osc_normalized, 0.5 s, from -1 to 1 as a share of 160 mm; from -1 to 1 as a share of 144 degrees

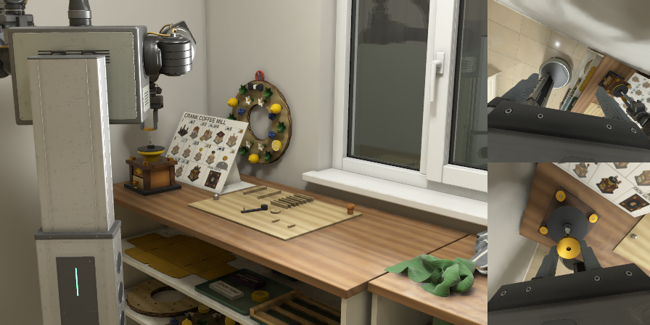R 634 -97 255, 0 0 -100, -14 -99 0, 42. L 409 308 563, -1 0 -100, 79 -61 -1, 110. Base. Camera -1752 -443 666, 97 -1 -23, -1 -100 -1

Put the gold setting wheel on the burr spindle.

[0.082, -0.015, -0.169, 0.000, 0.000, 0.000, 0.42, 0.000, 0.000, 0.000, 0.000, 0.000, 0.000, -1.00, 0.000, 0.000, 0.000]
